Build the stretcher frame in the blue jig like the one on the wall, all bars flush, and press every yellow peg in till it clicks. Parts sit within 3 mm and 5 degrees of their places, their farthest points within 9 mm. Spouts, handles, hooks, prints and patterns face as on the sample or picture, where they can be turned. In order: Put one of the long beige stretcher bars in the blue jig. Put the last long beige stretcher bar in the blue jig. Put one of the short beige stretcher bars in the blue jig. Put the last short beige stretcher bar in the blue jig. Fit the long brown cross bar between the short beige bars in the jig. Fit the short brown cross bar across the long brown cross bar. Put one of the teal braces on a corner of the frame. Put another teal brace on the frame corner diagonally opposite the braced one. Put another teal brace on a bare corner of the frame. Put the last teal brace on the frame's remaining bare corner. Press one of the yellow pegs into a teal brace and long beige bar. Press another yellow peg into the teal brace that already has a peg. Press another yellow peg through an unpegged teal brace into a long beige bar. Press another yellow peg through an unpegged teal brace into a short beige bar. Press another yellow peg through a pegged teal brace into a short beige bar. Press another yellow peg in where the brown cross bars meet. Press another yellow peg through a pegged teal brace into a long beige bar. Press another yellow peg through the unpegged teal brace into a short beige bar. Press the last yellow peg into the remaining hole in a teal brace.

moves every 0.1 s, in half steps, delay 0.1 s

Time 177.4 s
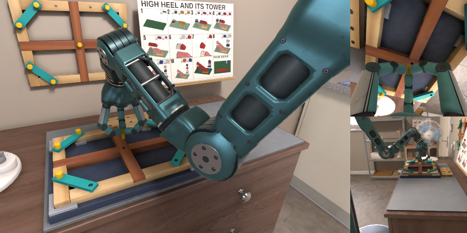C527 R467581373500600501528501404009t500487635i511506636m488507636e519556322

R501516497
R500506500
hold
hold
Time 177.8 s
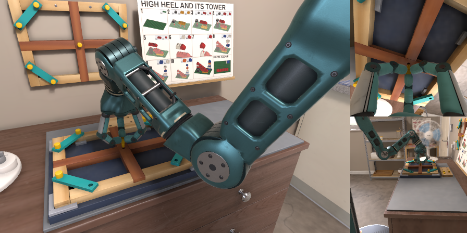C527 R467585370500600500528500404009t500487635i511506636m488507636e521557320

R500504500
R502508499499500503500
R502510499
R501510502
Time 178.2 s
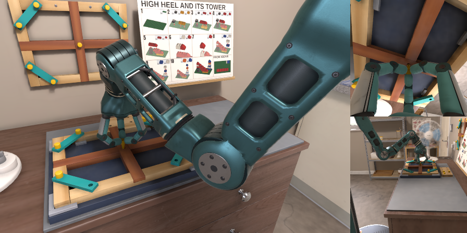C527 R467586370499600500528500404009t500487635i511506636m488507636e521557320

R500512500
R500514500
R500516500
R500516500
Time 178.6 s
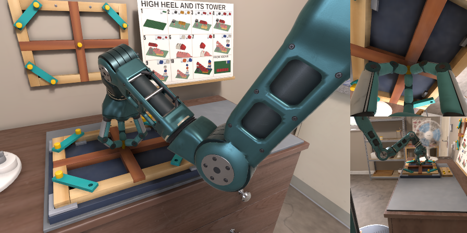C527 R467588371499600500528500404009t500487635i511506636m488507636e522557319

R499520498
R501526497499498498500
R501528497
R501526497498500497500
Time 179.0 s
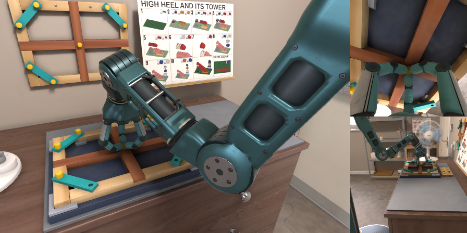C527 R467590371499600500529501404010t500487635i511506636m488507635e523558319

R501528497
R501526497
R501518497
R502510499
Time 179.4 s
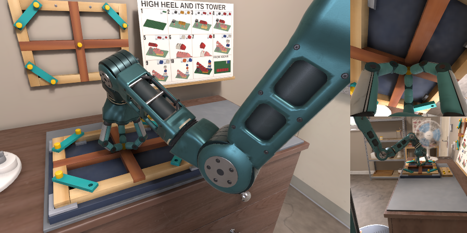C527 R467590371499600501528501404010t500487635i511506635m488507635e523558319

R500504500499500498500
R500502500
R500500500
hold
hold
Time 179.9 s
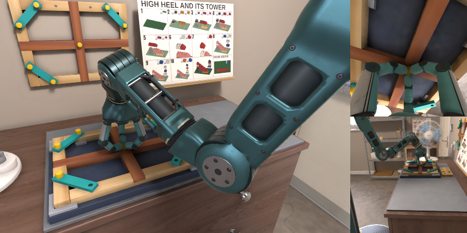C527 R467590371500600500528500404010t500487635i511506636m488507635e523558319

Rt500510493i486492488m514492489
R500500500t500499500i499500500m501500500
R500498500i501500500m499500500
R500498500t500498500i501501500m499501500
R500490500t500498500i502501500m498501500
R500478504t500497500i502501500m498501500
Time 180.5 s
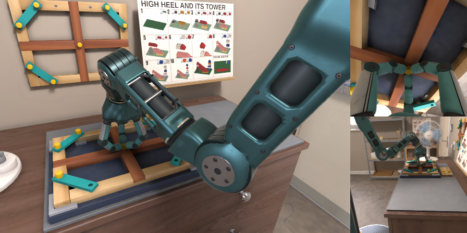C527 R467589371500600500528500404013t500485635i512507636m487508636e522558319

R501464518500504500500t500495500i505503500m496502500
R503460536500506500500t500496501
R504470562500510500500t500497501m497502500
R506488585500514500500
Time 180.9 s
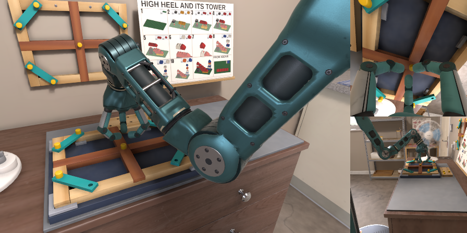C527 R468582376500600500526500403022t500481636i517510636m484509636e520556322

R507498598500518500500
R507500603500518500500
R510498603500516500500
R510498603501514502500
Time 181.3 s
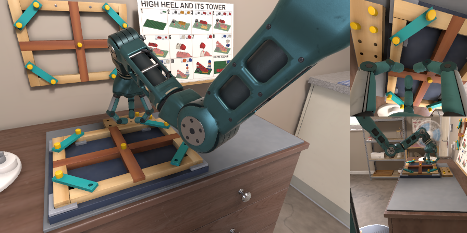C527 R469582396500600499514499401024t500480636i517510636m482510636e515550334

R510500599503512501500
R508504593502512499500
R506516573502510499500
R504528551
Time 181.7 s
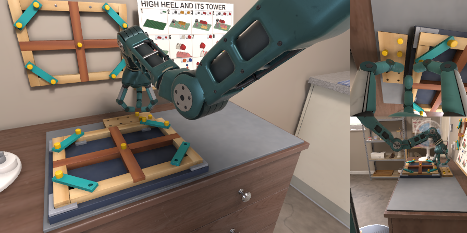C527 R472582416500600499505499400024t500480636i517510636m482510636e512541347

R502534527503502501500
R500526512
R498514504
hold
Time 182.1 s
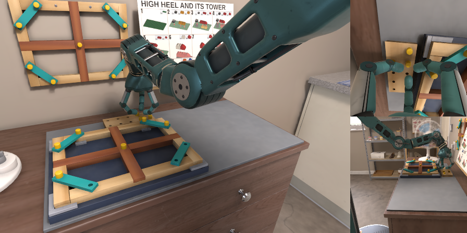C527 R472588421500600500503500400024t500480636i517510636m482510636e512537351

hold
hold
R500512500
R500524500
R502528499
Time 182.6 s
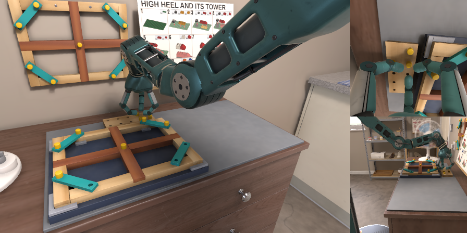C527 R472589422500600500503500400024t500480636i517510636m482510636e512537351

R500524500
R500516500
hold
hold
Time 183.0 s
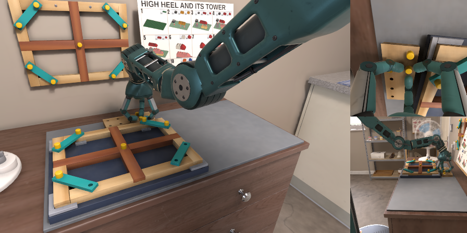C527 R472594422500600500503500400024t500480636i517510636m482510636e512537351

hold
Rt500505500i496498500m504498500
hold
Rt500505500i496498500m504498500
Rt500504500i496498500m504498500
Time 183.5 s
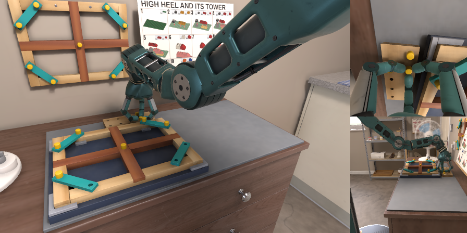C527 R472594422500600500503500400017t500484636i515508636m485509636e512537351

Rt500504500i496498500m504498500
Rt500504500i496497500m504498500
Rt500503497i495497496m505497496
Rt500510491i485491486m515491487
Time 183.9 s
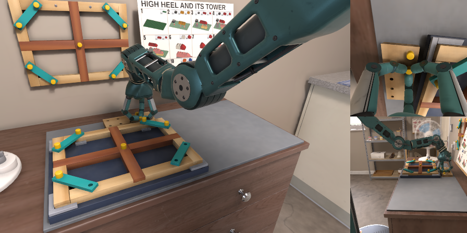C527 R472594422500600500503500400011t500487637i512507637m488507637e512537351

Rt500517484i477487475m523487476
Rt500518484i475486473m524486474
Ri475486474m524486475
Rt500518485
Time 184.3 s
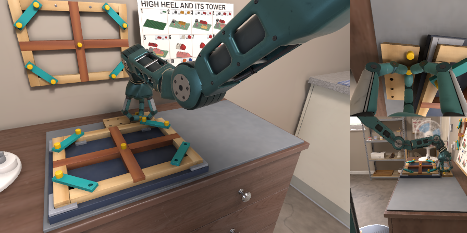C527 R472594422500600500503500400009t500488635i512507636m488507636e512537351

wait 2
R500490500
R500482500
R500476500
R502472499
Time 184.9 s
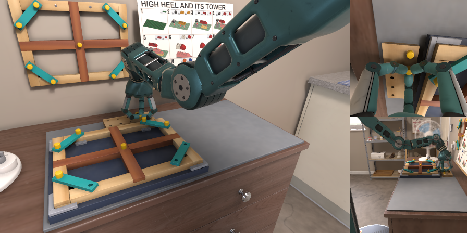C527 R472592422500600500503500400009t500488635i512507636m488507636e512537351

R502460492
R501452478
R493452453498502501500
R487460427
